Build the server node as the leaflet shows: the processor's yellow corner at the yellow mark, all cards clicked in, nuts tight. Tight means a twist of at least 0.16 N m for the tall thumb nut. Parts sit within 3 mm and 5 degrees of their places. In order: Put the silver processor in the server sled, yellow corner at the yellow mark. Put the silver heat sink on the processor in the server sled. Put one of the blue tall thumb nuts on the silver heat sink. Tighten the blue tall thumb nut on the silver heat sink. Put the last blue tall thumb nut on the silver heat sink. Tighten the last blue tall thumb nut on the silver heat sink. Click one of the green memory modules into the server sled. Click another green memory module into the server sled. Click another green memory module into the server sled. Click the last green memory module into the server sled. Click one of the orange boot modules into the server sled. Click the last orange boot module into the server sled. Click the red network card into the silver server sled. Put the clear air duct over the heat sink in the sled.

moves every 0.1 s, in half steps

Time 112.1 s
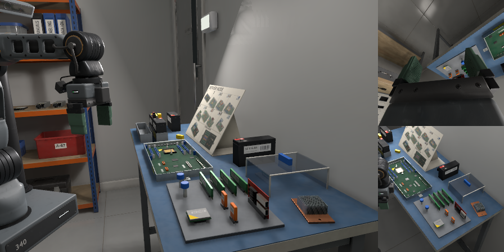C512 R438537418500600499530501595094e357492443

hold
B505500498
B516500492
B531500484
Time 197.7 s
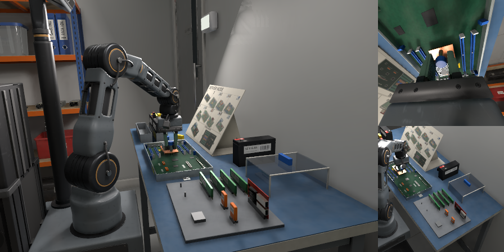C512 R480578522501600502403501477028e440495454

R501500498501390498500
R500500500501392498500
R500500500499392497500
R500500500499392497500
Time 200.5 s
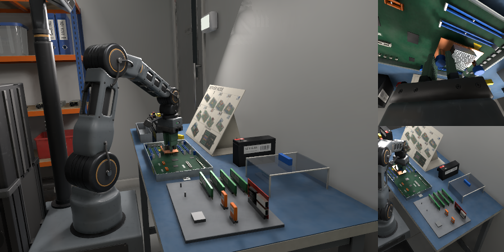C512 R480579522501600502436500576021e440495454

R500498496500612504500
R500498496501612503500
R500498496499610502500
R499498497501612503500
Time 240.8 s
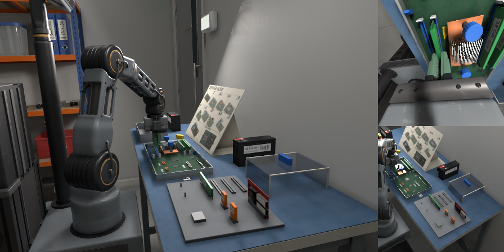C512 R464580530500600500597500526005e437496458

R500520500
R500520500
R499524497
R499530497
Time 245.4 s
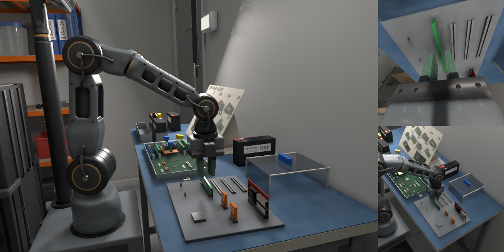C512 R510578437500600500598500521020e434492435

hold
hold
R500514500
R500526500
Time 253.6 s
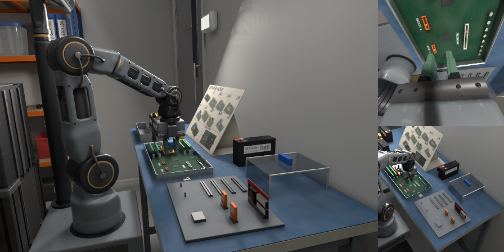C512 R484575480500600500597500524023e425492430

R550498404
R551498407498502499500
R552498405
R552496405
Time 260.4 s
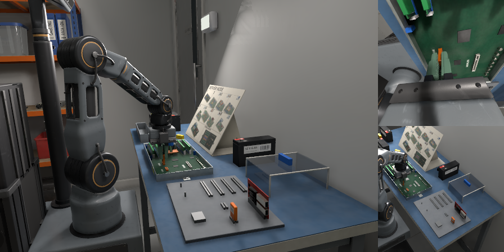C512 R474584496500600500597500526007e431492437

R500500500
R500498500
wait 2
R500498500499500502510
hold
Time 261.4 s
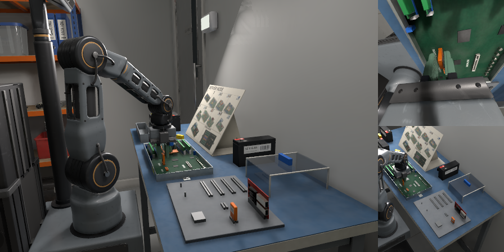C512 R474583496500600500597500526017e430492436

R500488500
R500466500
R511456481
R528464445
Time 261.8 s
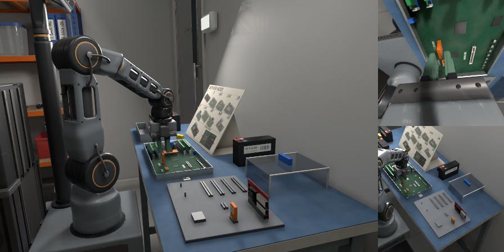C512 R476576492500600500597500526017e428492433

R542476420500502500506
R546490407
R548498403
R548498403
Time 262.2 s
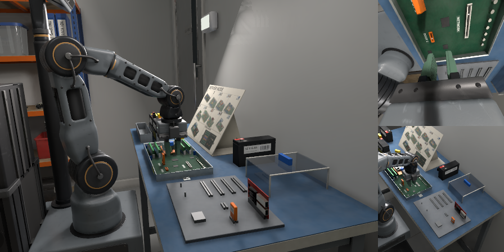C512 R486574472499600500597501525023e421493429

R549498402498502499500
R549498402
R549500402
R548500403
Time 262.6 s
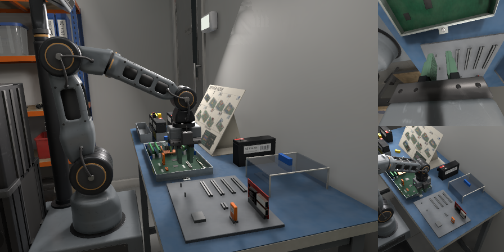C512 R496573450500600500597500524023e419493432

R548500403498502499500
R548500403
R552498401498502499500
R551498403
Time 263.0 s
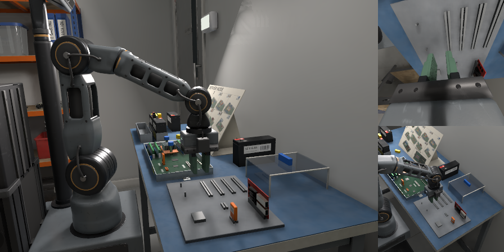C512 R507573428500600500597500523023e427492435

R548500403
R548500403498502499500
R551500403
R551502403
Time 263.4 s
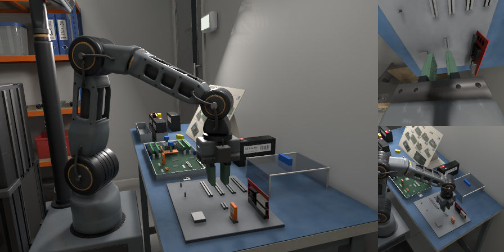C512 R517572407500600500598500522023e440493432

R544510415498502499500
R533522436
R521522461
R510512482
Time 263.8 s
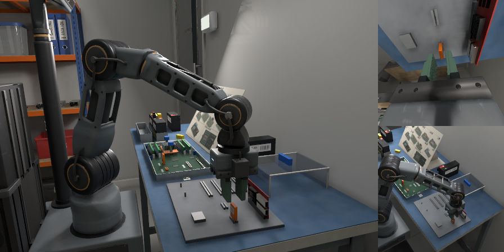C512 R523576395500600499598500521023e450495426

R502504496
hold
hold
R500516500
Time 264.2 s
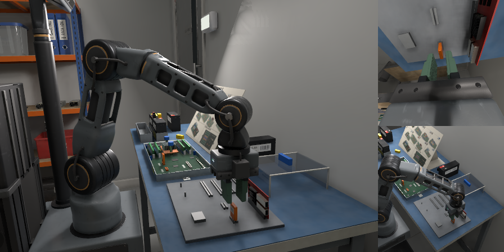C512 R523576395500600499598500521023e451495426

R500532500
R502536501
R500532500
R500518500
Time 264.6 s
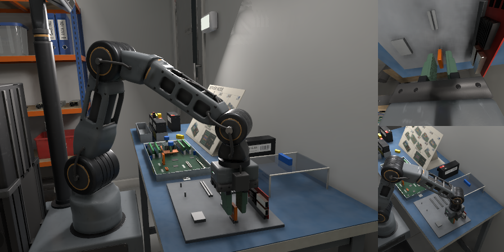C512 R523584395500600499598500521023e453496425

hold
hold
R499500502502500501477
hold
hold
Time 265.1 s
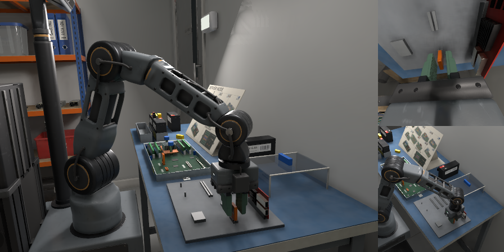C512 R523584395500600500598500521022e454497424

hold
hold
hold
hold
hold
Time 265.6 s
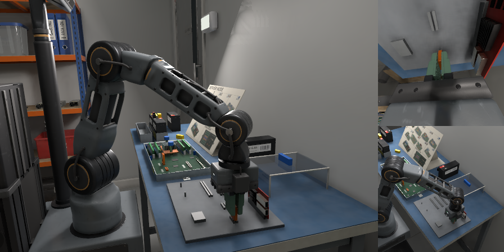C512 R523584395500600500598500521007e454497424

R501484498
R498470504
R483468532
R466472561
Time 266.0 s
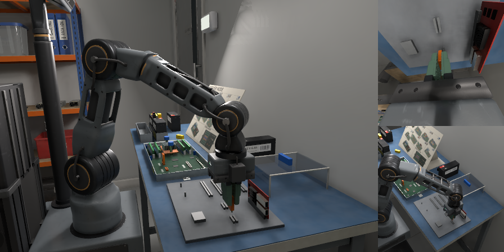C512 R521578399500600499598500521007e450495426

R456482581498498499500
R451492589
R450498591503498499500
R447498592503498499500
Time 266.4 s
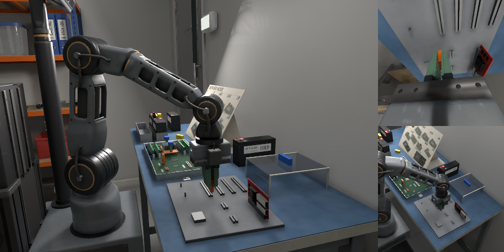C512 R510576419501600499597499522007e436492433

R447498592
R449498593502498501500
R450498591
R449498593
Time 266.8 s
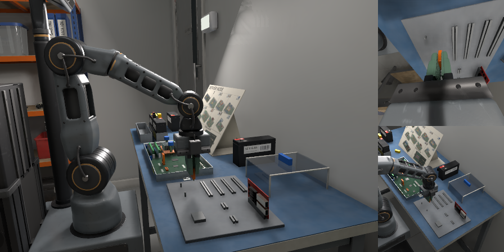C512 R499576440501600499597499523007e423492434

R449498593500498500500
R449498593
R449498593502498501500
R451500594
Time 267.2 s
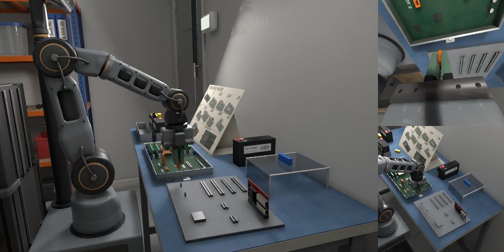C512 R490576458502600499597498524007e416493429

R451500594501498503500
R451504589
R460514574
R472524551
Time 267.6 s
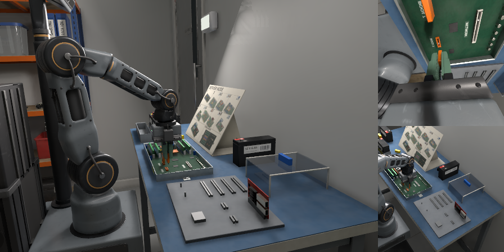C512 R479578478501600499597499525007e420493427

R487520525
R495512509
R501506503
hold
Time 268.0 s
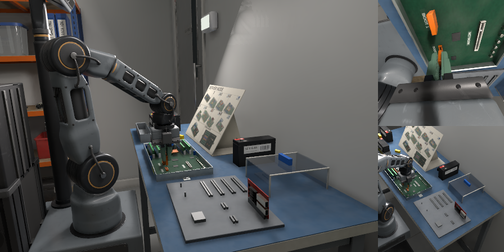C512 R478580480501600500597499525007e422492428

hold
hold
R501508498502498501500
R499516497501498503500
R498518499
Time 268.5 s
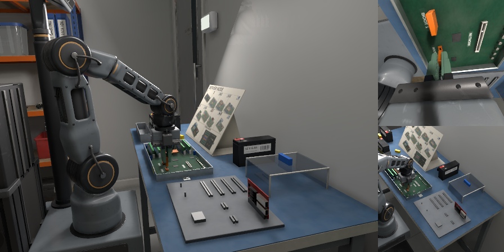C512 R478582480500600500597500526007e423492429

R500518500
R500520500
R500520500
R501522498
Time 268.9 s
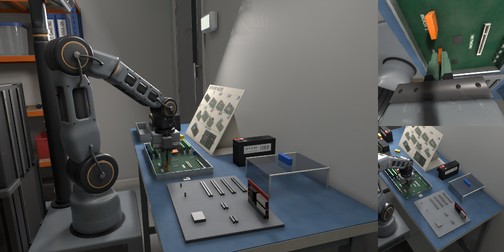C512 R478584480500600500597500526007e424492430

R501520498
R501510498
R501498498
R501496498
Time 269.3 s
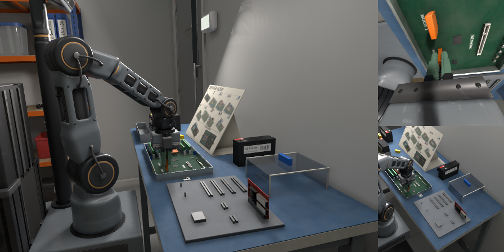C512 R478584480500600500597500526007e424492430

hold
hold
R501496498499500502510
hold
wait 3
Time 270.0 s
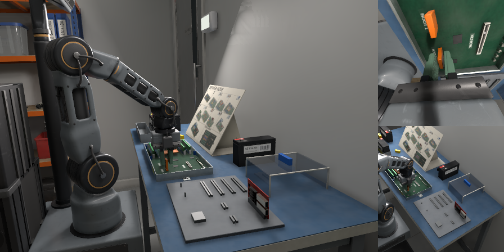C512 R478583480500600500597500526017e424492430

R500500500500500500500
R500488500
R500466500
R514462483
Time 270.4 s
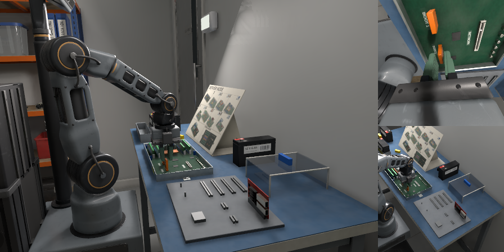C512 R478579479500600500596500526017e422492428

R542474452
R561486431498502499500
R566488425
R568488421
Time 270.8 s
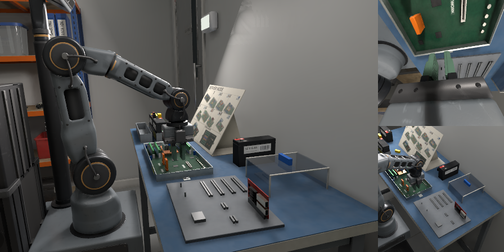C512 R491575464500600500597500525017e421492430

R568490421501502498500
R568490421499502497500
R569488419
R568490421498502499500
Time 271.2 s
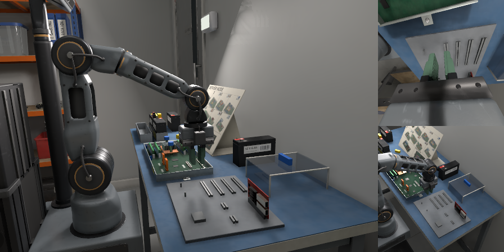C512 R506572446501600500597499524017e426492434

R568490421
R568490421499502497500
R568490421
R567490423
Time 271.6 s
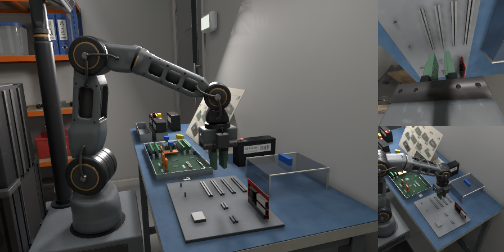C512 R520570429501600500597499523017e438492434

R568488421498502499500
R568490421
R568492421501502498500
R561502431501502498500
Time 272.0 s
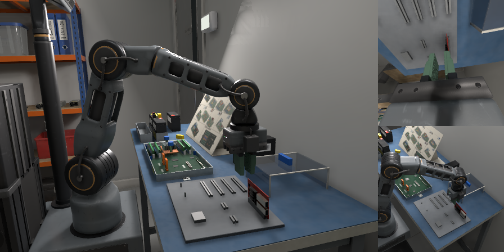C512 R535568412502600501598498522017e453496430

R547516448
R528518470498502499500
R511510488
hold
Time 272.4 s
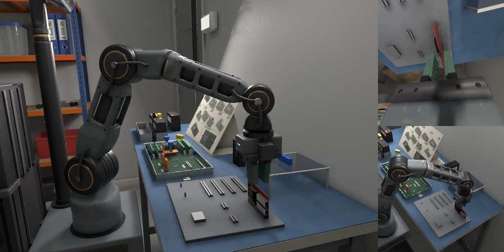C512 R540570406502600500598498521017e460499427

R500500500
hold
R500506500
R499518502
R499528502
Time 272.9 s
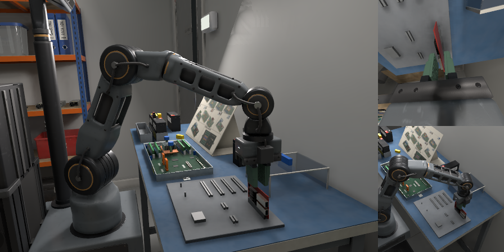C512 R540573406502600500598498521017e460499427

R500526500499498497500
R500518500
R500506500500500500500
R500502500
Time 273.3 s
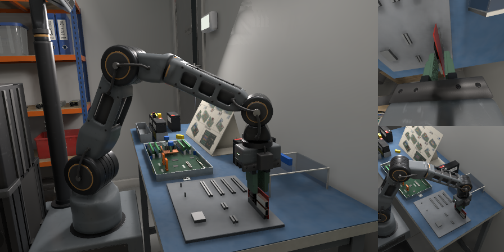C512 R540576406503600500598497521017e461499427

R500500500
R500500500500500500483
hold
hold
hold
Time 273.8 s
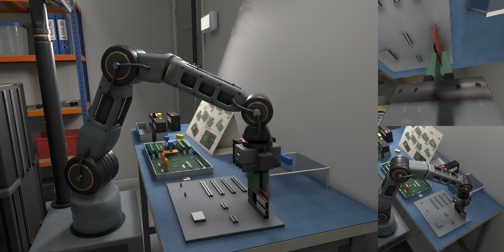C512 R540576406503600500598497521004e461499427

hold
hold
hold
hold
R500478500
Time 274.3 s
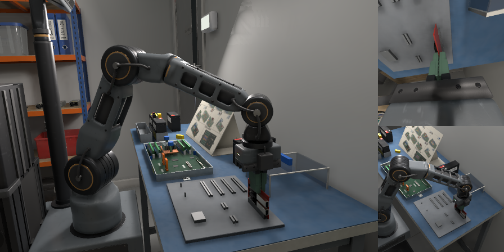C512 R540576406503600500598498521001e461499426

R497456505
R482456533
R467470564
R457482583500498500500
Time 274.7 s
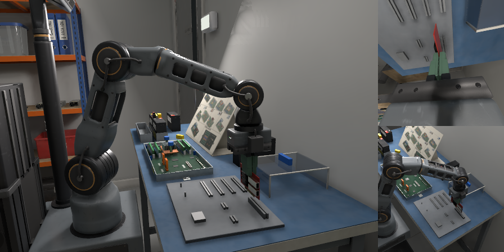C512 R535567415503600499598497522001e455496430

R454494589
R454500589
R453500590499498502500
R453500590
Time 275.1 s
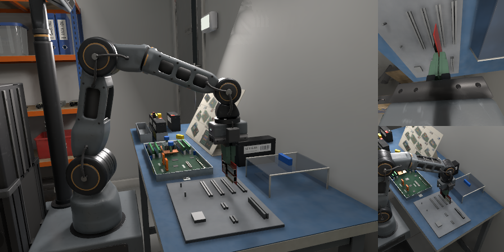C512 R525567435503600499597498523001e444493435

R454502589
R454502589502498501500
R454500589
R454500589501498503500
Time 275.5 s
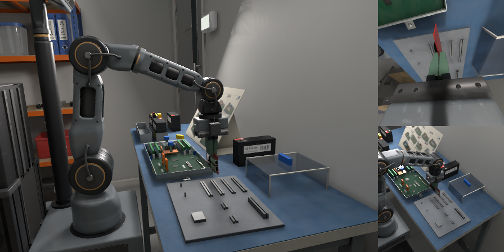C512 R515568455503600499597498524001e436492436

R454500589
R453500590
R453500590
R454502589502498501500
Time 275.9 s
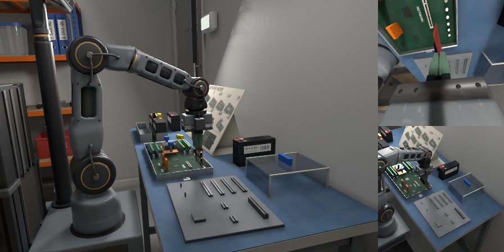C512 R504568475502600499597498525001e433492437

R456506585501498503500
R464516569
R479524548
R489522524
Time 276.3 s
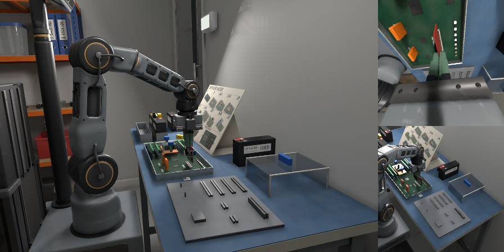C512 R498571488501600499597499525001e435492439

R496514507
hold
hold
hold
R500502500502498501500
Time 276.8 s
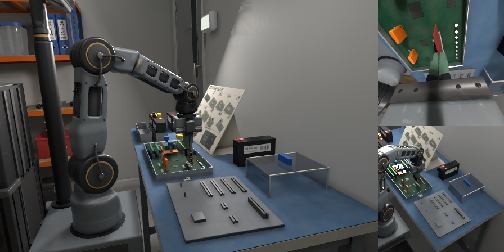C512 R498573489501600500597499526001e436492440

R501506498504498502500
R501512498
R500518500
R500520500
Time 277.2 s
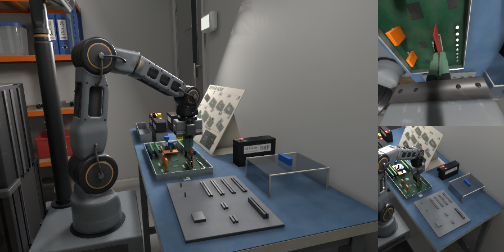C512 R498575489500600501596500526001e436492440

R500520500
R500526500
R500534500
R500534500
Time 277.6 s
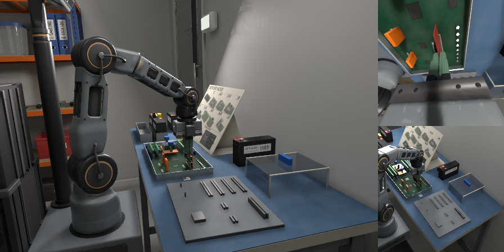C512 R498576489501600501596499526001e437492441

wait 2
R501530498
R501516498
R500502500
R500498500
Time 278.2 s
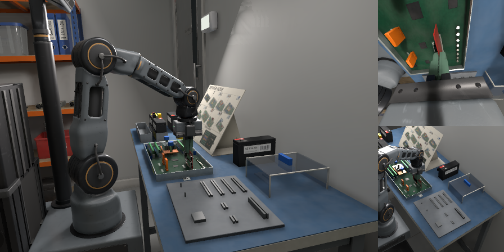C512 R498576489500600500597500526001e437493441

hold
hold
R501496498
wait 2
R503496499502500501513
hold
